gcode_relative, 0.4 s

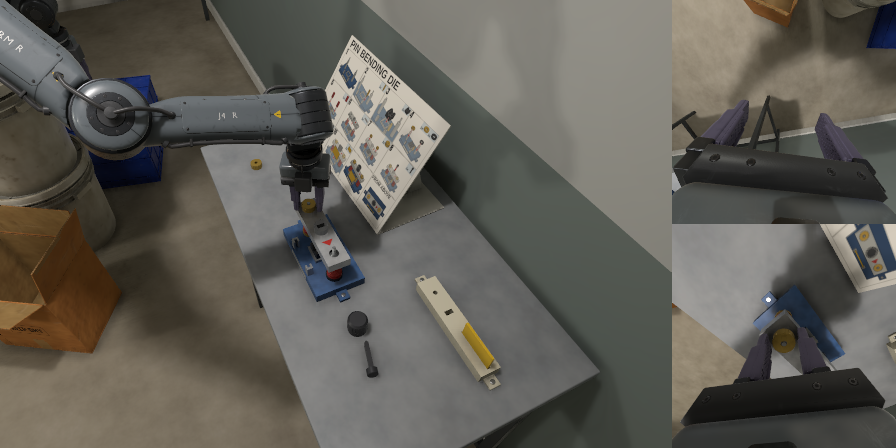R 492 -433 118, 0 0 -100, 81 -58 1, 38. L 151 220 153, 0 0 -100, 48 88 0, 94. Base. Camera 215 -1030 818, 32 56 -76, 86 -51 -1

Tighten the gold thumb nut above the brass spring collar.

T1 G91 G1 X0.1 Y0.1 Z0.4 A0.3 B0.4 C0.1 S19.3
